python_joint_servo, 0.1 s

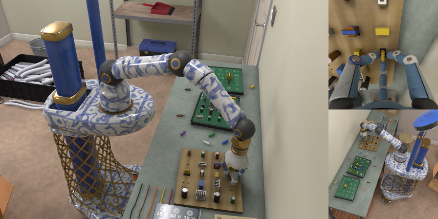R joints 10 64 -26 61 27 61 -10, 616 -235 34, -1 0 -100, 90 -44 -1, 19, tips 0 -17 147, 15 9 147, -15 9 147. Torso joints 537. Base. Camera 516 -1027 940, -17 78 -61, 98 22 0
arm.servo_j([0.175, 1.116, -0.462, 1.065, 0.472, 1.065, -0.177])
arm.gripper.move(0.019)
arm.move_thumb(0.000, -0.017, 0.147)
arm.move_index(0.015, 0.009, 0.147)
arm.move_middle(-0.015, 0.009, 0.147)
torso.move(0.537)
base.move(0.000, 0.000, 0.000)

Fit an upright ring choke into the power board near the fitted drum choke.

arm.gripper.move(0.009)
arm.move_thumb(0.000, -0.012, 0.147)
arm.move_index(0.010, 0.006, 0.147)
arm.move_middle(-0.011, 0.007, 0.147)
